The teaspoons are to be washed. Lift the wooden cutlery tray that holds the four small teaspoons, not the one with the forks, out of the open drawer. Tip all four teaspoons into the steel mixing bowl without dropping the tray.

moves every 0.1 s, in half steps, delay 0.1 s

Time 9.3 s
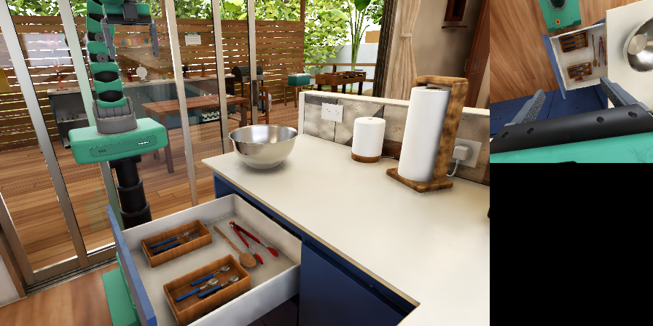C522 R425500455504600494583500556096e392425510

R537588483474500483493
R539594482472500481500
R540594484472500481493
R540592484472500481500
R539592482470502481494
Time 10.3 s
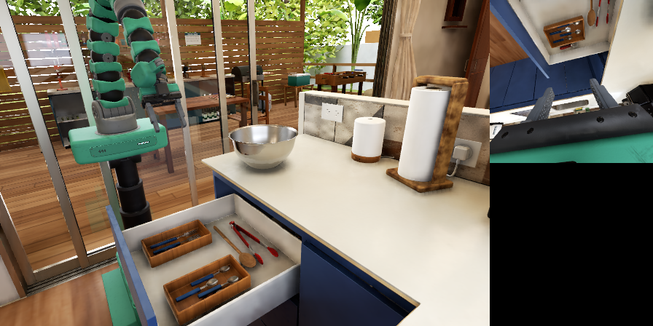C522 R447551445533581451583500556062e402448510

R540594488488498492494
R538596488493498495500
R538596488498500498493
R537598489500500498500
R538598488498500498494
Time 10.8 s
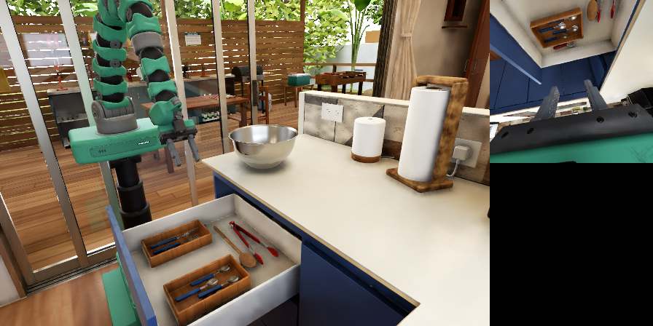C522 R457577441536577446583500556049e418468497

R537596489
R538596488500500498496
R535600491
R533600492
R533598492
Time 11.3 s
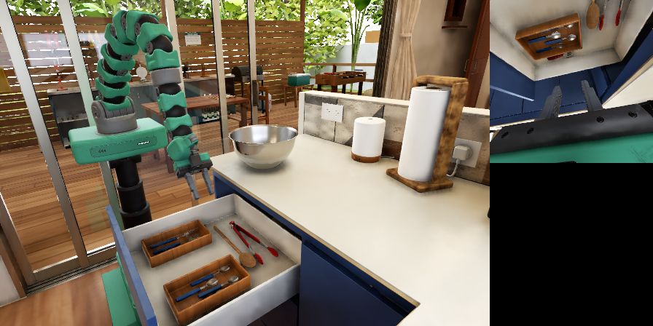C522 R467604438536576446583500556039e433492486

R533600492500498500496
R531600494
R531598492
R527598495
R526592495
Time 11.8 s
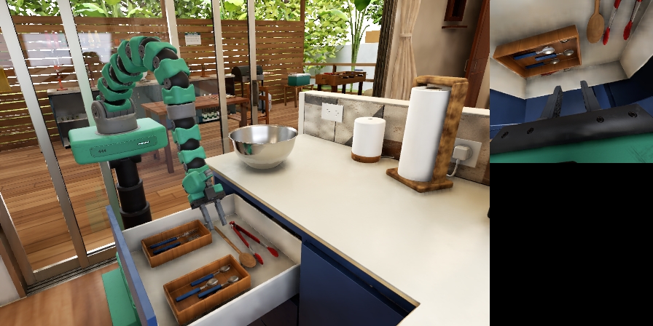C522 R475631436536577447583500556035e444518480

R522572496
R512552498
R510526498498500498500
hold
hold
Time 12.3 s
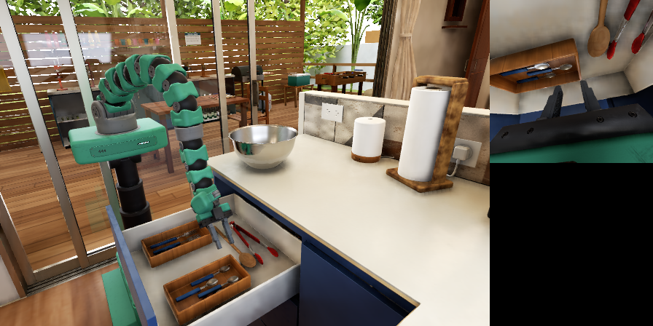C522 R479647435536576446583500556035e449536478

hold
hold
R498498500
R498496500
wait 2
R500500500
R511510496
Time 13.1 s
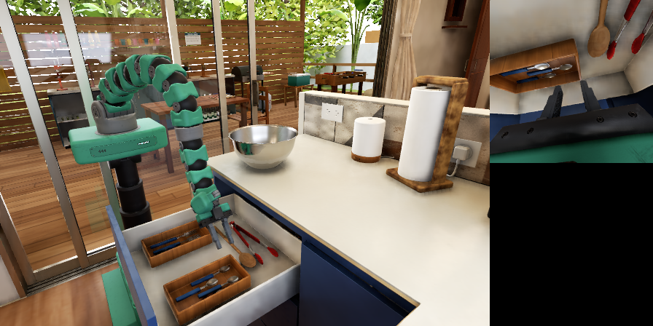C522 R479646435536576446583500556035e449536479

R523524491
R534534485
R539538482
R532540486
R524536487
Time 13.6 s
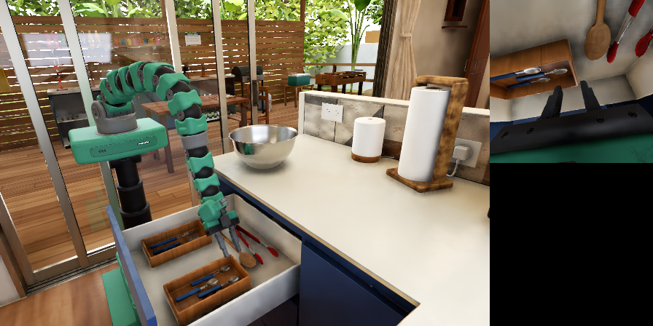C522 R486654432536576446583500556035e452544478

R514532489
R509530492
R507524493
R505520495
R500512498
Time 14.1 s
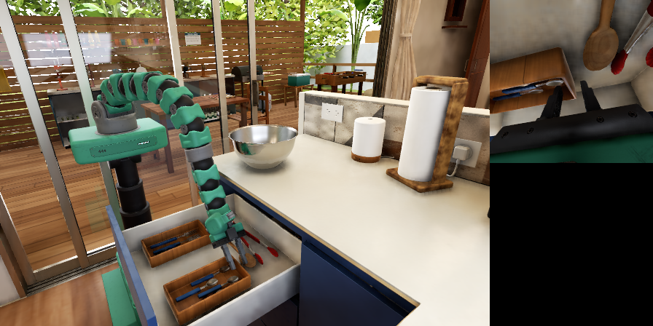C522 R490663429536576446583500556035e453554476

hold
hold
R500498502500502500465
hold
R500496500500500500500
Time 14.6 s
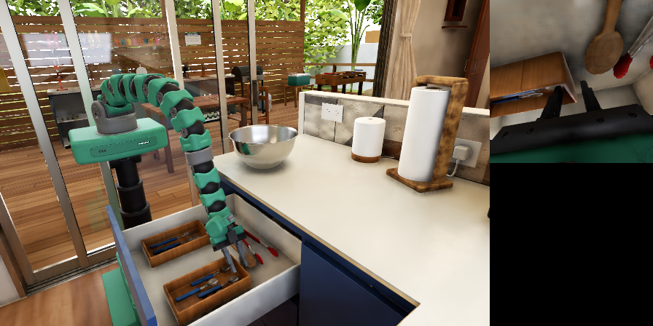C522 R490665429536576446583500556035e453556476

hold
hold
hold
hold
hold
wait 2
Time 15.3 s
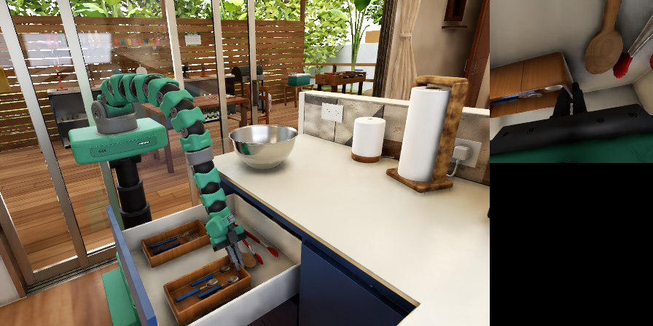C522 R490665429536576446583500556007e453556476

hold
hold
R491474498
R484450493
R477426486
R475406485
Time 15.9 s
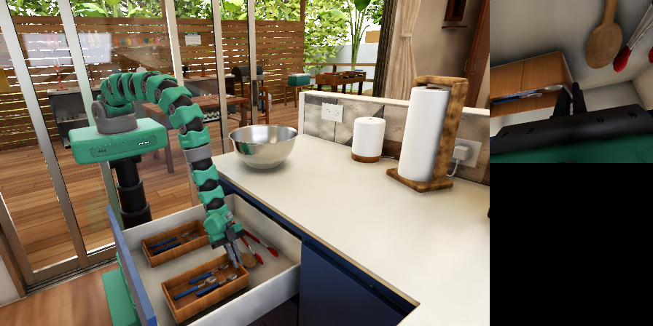C522 R488661428536576446583499556007e452552475

R472392481
R475386485
R483384487
R489382494
R497380494
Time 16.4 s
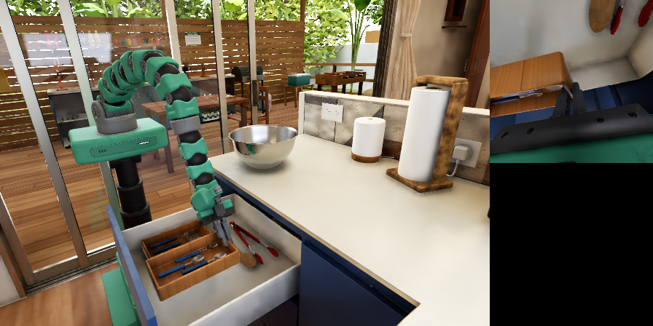C522 R482635424536576446583499555007e445526472

R498382500
R501382504
R502380510
R506382519
R509382525498498500500
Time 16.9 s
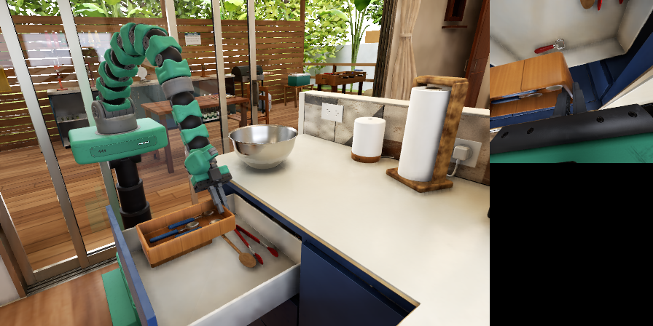C522 R482604425536576446583499556007e441499479

R513390536498496500500
R517392546
R519400557498496502500
R521406565498494502500
R525414575498494502500
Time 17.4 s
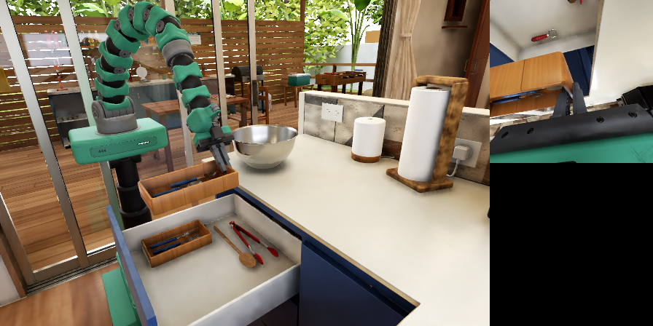C522 R486576436538576447582499557007e439477500

R528420582498494502500
R531428588498494500500
R532434590498494500500
R534438591498494500500
R533440595498494502500
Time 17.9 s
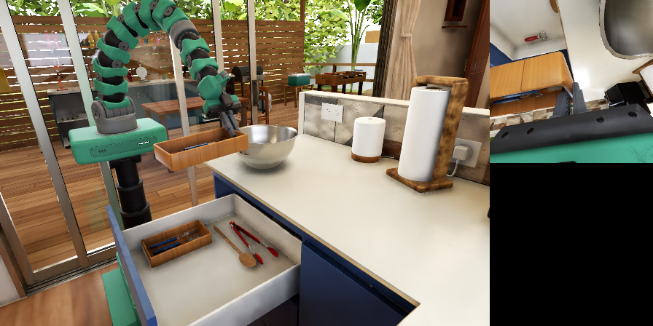C522 R494557458541576449579499561007e438468528

R535440595498492502500
R535438597498492500500e484502597
R535442593500492500500e484502583
R531450586e486492562
R522458563498494500500e488486541
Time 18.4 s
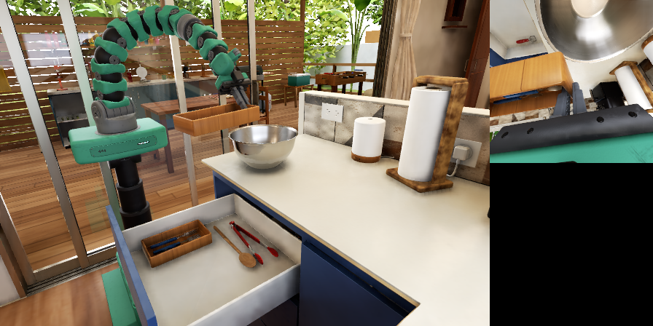C522 R502543484543576451576499565007e434467554

R517470546e492486524
R509484523e496492511
Re501498504
hold
R498496502498500502500
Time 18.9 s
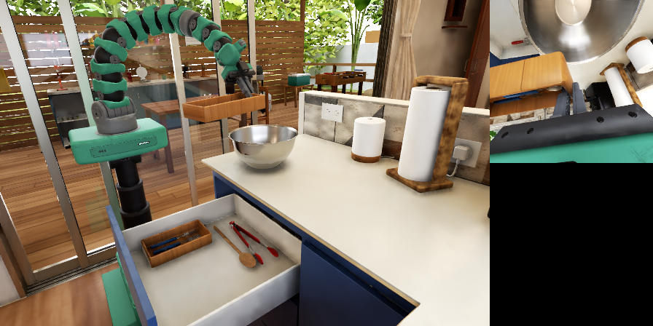C522 R506537493544576452574499567007e432464560

R498496502
R498494502
R505488505502498498500
R513482514507500493500
R520472520513500485500
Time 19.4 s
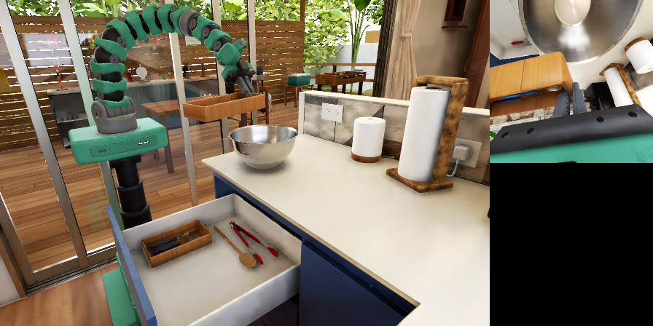C522 R507536494545576453574498567007e432463559

R528462529516500478500
R533458534520500476500
R538454537522500475500
R537454535524498475500
R536456536523498473500
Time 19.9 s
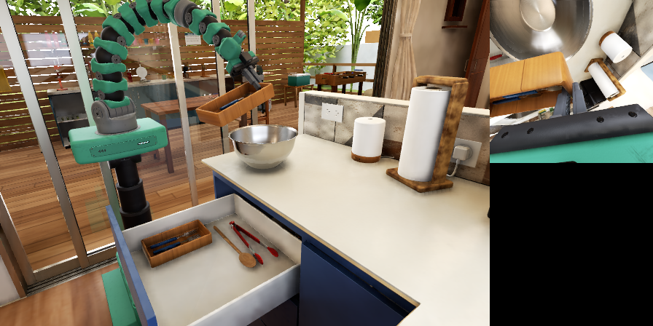C522 R514529501558573464572475565007e429454554

R533458534521500473500
R529464533522500475500
R526468530520500476500
R521474524518500478500
R519476523517500480500
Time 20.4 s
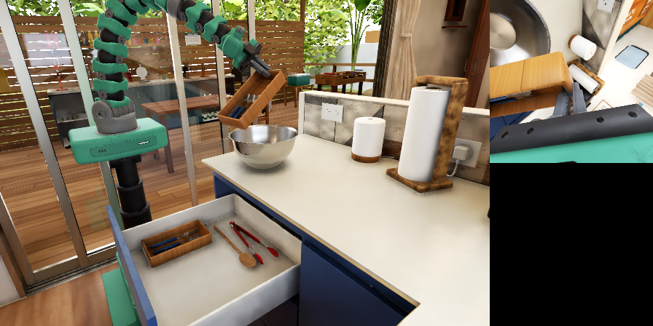C522 R524518509577561482560441555007e424445539

R516478521517498482500
R514480520515498483500
R512482518515500483500
R509486517517500482500
R509488515517498482500
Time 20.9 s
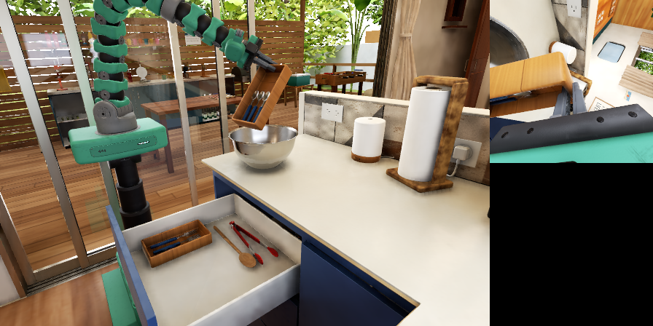C522 R528512514587549491547424544007e419448519

R506490511519498480500e480570420
R503492507518500478500e477582425
R499494504520500478500e477590433
R496496501520500478500e477592443
R491498496520500476500e477580456
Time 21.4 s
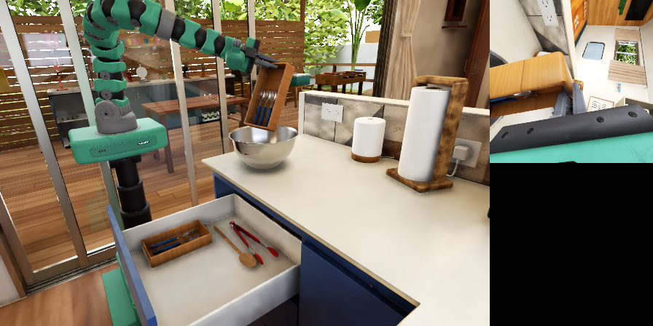C522 R530512515595532498531410529007e414468499

R488500490522500475500e483554467
R488504488520500478500e489536474
R483508487520498478500e490536471
R478508480522498475500e487542466
R469508476524498475500e483548463
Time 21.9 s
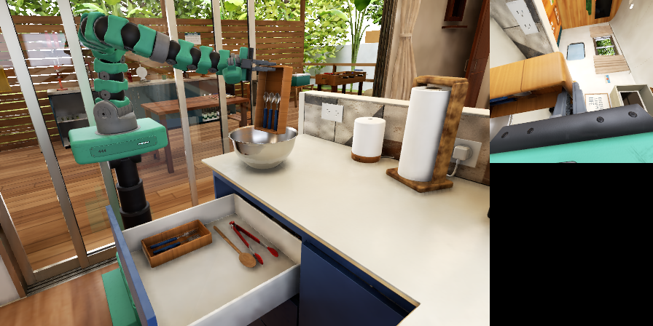C522 R527514512599511501511401510007e409484489

R464512470522500477500e480554461
R461510467520500476500e480552461
R458512463520500476500e489536463
R457516459522498477500e497524466
R456516462522498477500e504522471
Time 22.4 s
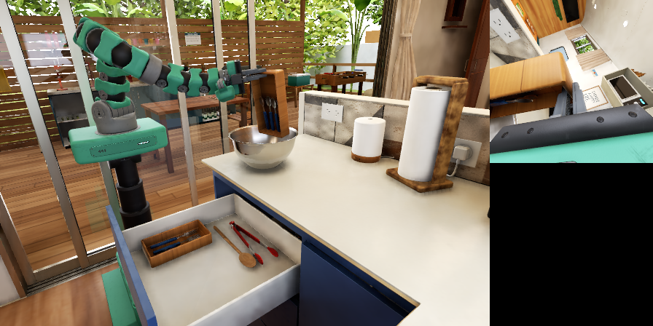C522 R517518503599487501488401490007e404497479

R460514463520500478500
R462514463518502478500
R467512468515502481500
R477508478512500488500
R488504488507500493500
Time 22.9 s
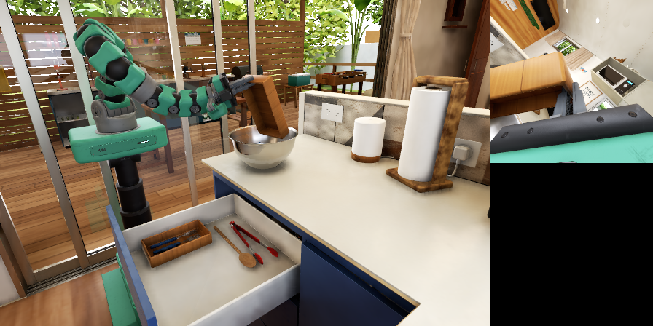C522 R506523494595468498469409472007e403506471

hold
R498494500
hold
hold
R508480509498500502500
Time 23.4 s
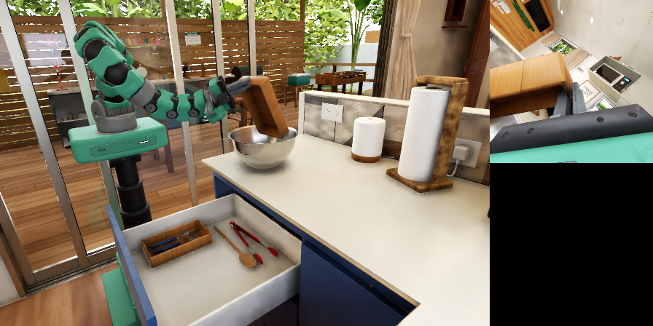C522 R505524492594465497466411469007e402508469

R516460517495500505500
R525438526489498508500
R536428526486498513500e505418538
R547430511478496514500e513404536
R555444489471492516500
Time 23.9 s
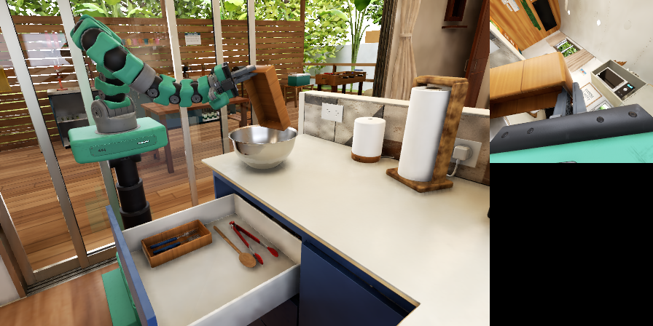C522 R511513496596472500473407476007e402496475

R559466466468490514500
R558480454468490512500
R557488448468490512500
R557488446466490515500
R557490446466490515500
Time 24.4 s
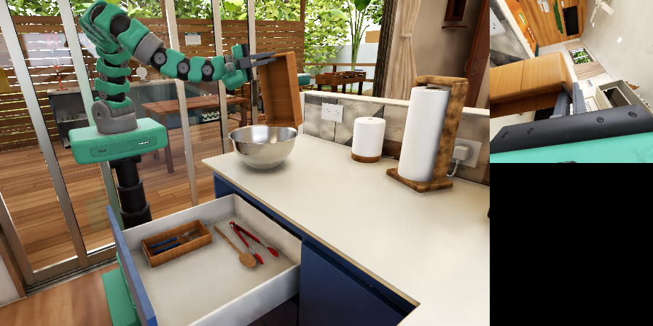C522 R526503488598488516487401503007e411477478

R557492446466490515500
R557492446466490513500
R555492448466490513500
R553498449468490512500
R549506450468490514500
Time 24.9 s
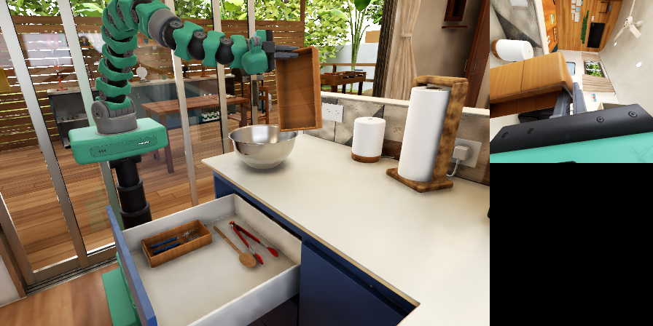C522 R542500474596508528498406534007e429468480

R545520457466490515500
R539534462466490513500
R532548467468488512500
R527564470468488514500
R521576473466488513500
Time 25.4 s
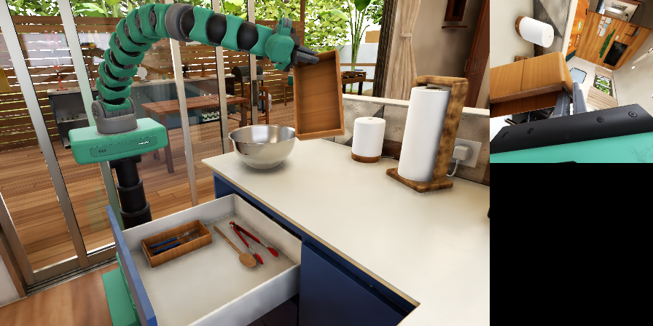C522 R554507464590530533504421561007e443476473

R516588478466488513500
R513596483466488515500
R511598484466488515500
R510602488466488515500
R509600486466488513500
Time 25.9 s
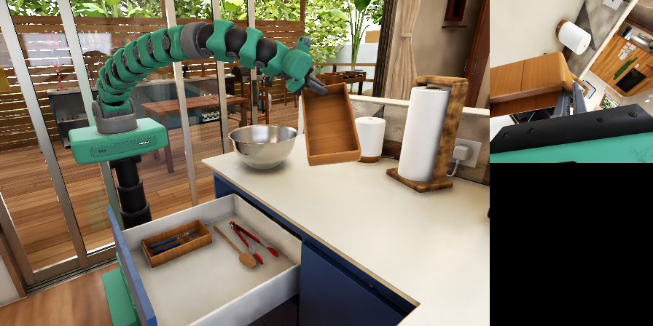C522 R559530458581551530504444583007e452493467

R509598486466486513500
R511596484466486513500
R511598482466488513500
R509596486466488513500e540564525
R508600488468490512500e537550534
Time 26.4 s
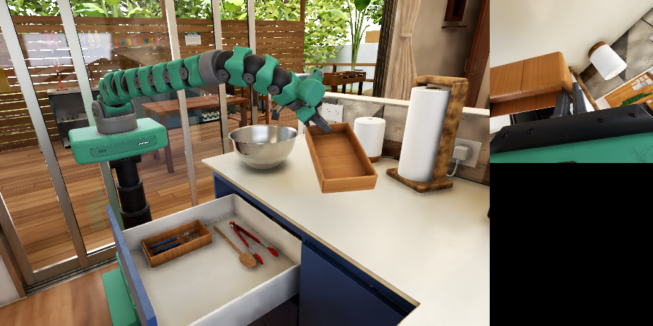C522 R561555454571567522499470595007e461513467

R506604491469494510500e528540529
R505602493474496505500e515530524
R500594498480498500500e507520513
R498570500485500499500e502516510
R496548499492502500500e500516508
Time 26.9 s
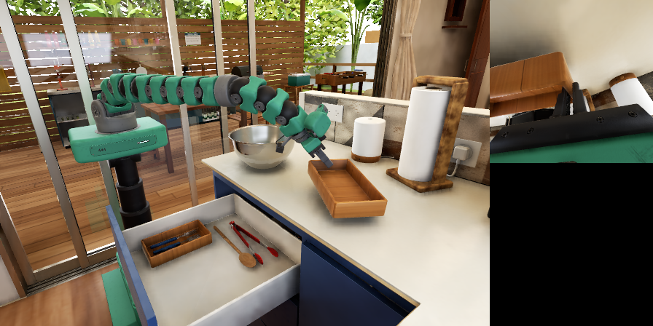C522 R564586451564576507493497600007e467526473

R500526500e505512503
R498518500498500498500e500510500
R496508503e500506498
Re502506498
hold
